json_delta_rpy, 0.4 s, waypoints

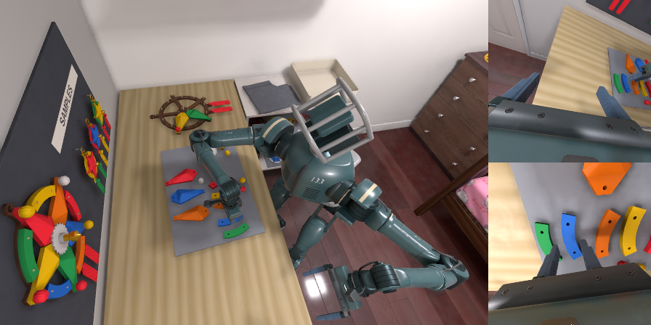R 386 -119 67, -1 1 -100, -33 -95 0, 40. L 413 294 213, 63 -45 -64, -49 -86 12, 110. Base. Camera 699 227 1077, -43 -41 -81, -73 68 5

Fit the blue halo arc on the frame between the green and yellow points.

{"right": {"position": {"x": -1.9, "y": 1.8, "z": -48.4}, "rotation": {"roll": 0.0, "pitch": 0.1, "yaw": -0.5}}, "left": {"position": {"x": 0.0, "y": 0.0, "z": -0.1}}, "base": {"forward": -0.1, "left": 0.1, "turn_left": 0.0}}
